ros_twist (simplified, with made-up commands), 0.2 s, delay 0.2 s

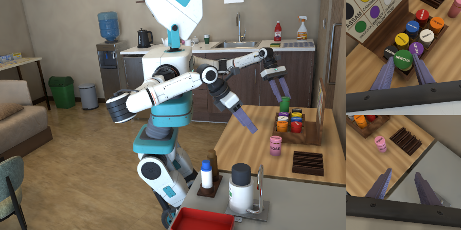R 371 -395 1011, 54 20 -82, 34 -94 0, 60. L 598 103 944, 30 -48 -82, -85 -52 0, 46. Base. Camera 262 -1450 1459, -14 93 -35, 99 12 -8

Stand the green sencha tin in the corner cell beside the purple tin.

right_twist: {linear: {x: 0.000, y: 0.000, z: 0.000}, angular: {x: 0.00, y: 0.00, z: 0.00}}
right_gripper: {position: 0.060}
left_twist: {linear: {x: -0.002, y: -0.005, z: -0.124}, angular: {x: 0.01, y: 0.03, z: 0.00}}
left_gripper: {position: 0.036}
cmd_vel: {linear: {x: 0.000, y: 0.000}, angular: {z: 0.00}}
